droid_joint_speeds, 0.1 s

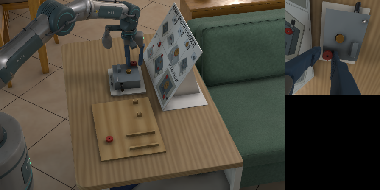R joints -39 63 51 0 66 -41, 604 469 66, 0 -1 -100, -99 17 0, 34. Torso joints 244. Base. Camera 442 -1268 1239, 10 78 -61, 99 -13 -2

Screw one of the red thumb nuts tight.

[0.03, -0.08, 0.16, -0.03, -0.11, -2.04, 0.63, 0.000, 0.000, 0.000, 0.00]
